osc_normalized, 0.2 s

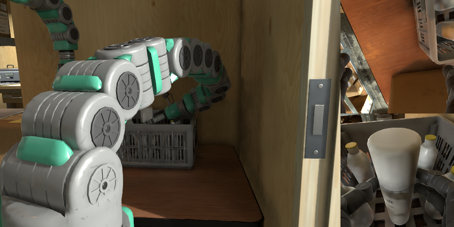R 794 -87 866, 0 91 -41, 100 0 0, 47, tips 0 -32 145, 12 31 146, -12 31 147. L 677 191 983, 0 0 -100, -18 -98 0, 126, tips 0 75 145, 12 -74 147, -12 -74 147. Camera -276 -465 1113, 95 25 -19, 25 -97 -3

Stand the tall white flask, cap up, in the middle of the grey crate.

[-0.005, -0.074, 0.060, 0.000, 0.000, 0.000, 0.01, 0.000, -0.067, 0.000, 0.000, 0.057, 0.000, 0.000, 0.063, 0.000, 0.000, 0.000, 0.000, 0.000, 0.000, 0.000, -1.00, 0.000, 0.000, 0.000, 0.000, 0.000, 0.000, 0.000, 0.000, 0.000]
